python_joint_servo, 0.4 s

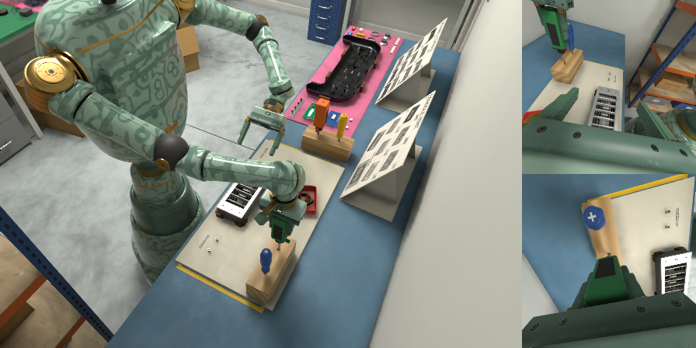R joints 61 -8 -7 38 142 120 61, 599 -138 202, 0 1 -100, -100 1 0, 42. L joints 49 51 -72 102 130 -48 -59, 402 89 223, 0 -87 -50, -100 0 0, 104. Torso joints 459. Base. Camera 803 -659 1057, -30 59 -75, 89 46 1
right.servo_j([1.070, -0.144, -0.127, 0.662, 2.471, 2.094, 1.057])
right.gripper.move(0.042)
left.servo_j([0.856, 0.890, -1.264, 1.783, 2.270, -0.841, -1.037])
left.gripper.move(0.104)
torso.move(0.459)
base.move(0.000, 0.000, 0.000)

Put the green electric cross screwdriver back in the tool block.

right.servo_j([1.064, -0.149, -0.105, 0.639, 2.478, 2.049, 1.073])
right.gripper.move(0.032)
